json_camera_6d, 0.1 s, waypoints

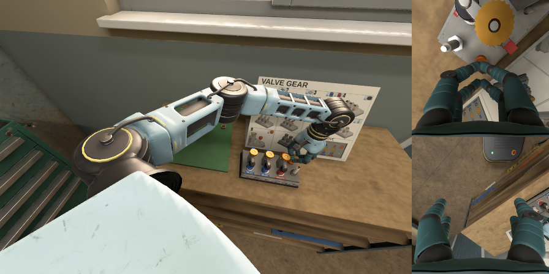R 417 224 148, 0 64 77, -63 -60 50, 112, tips 19 -66 131, 19 66 131, -19 66 131, -19 -66 131. L 353 77 583, 0 65 76, -49 -67 56, 0, tips 19 5 130, 19 -6 131, -19 -5 131, -19 6 131. Base. Head 51 50. Camera 563, 0 -64 -77
{"right": {"position": [0.417, 0.224, 0.148], "rotation": [-0.776, 0.484, -0.404, -0.631, -0.596, 0.497], "gripper": 0.112, "thumb": [0.019, -0.066, 0.131], "index": [0.019, 0.066, 0.131], "middle": [-0.019, 0.066, 0.131], "ring": [-0.019, -0.066, 0.131]}, "left": {"position": [0.353, 0.077, 0.583], "rotation": [-0.874, 0.371, -0.314, -0.486, -0.668, 0.564], "gripper": 0.000, "thumb": [0.019, 0.005, 0.130], "index": [0.019, -0.006, 0.131], "middle": [-0.019, -0.005, 0.131], "ring": [-0.019, 0.006, 0.131]}, "base": [0.000, 0.000, 0.000], "head": [0.889, 0.875]}

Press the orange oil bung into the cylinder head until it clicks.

{"right": {"position": [0.416, 0.223, 0.148], "rotation": [-0.776, 0.484, -0.404, -0.631, -0.596, 0.498], "gripper": 0.112, "thumb": [0.019, -0.066, 0.131], "index": [0.019, 0.066, 0.131], "middle": [-0.019, 0.066, 0.131], "ring": [-0.019, -0.066, 0.131]}, "left": {"position": [0.352, 0.077, 0.583], "rotation": [-0.875, 0.377, -0.305, -0.485, -0.674, 0.557], "gripper": 0.000, "thumb": [0.019, -0.005, 0.126], "index": [0.019, 0.010, 0.123], "middle": [-0.019, 0.011, 0.122], "ring": [-0.019, -0.009, 0.123]}, "base": [0.000, 0.000, 0.000], "head": [0.883, 0.874]}
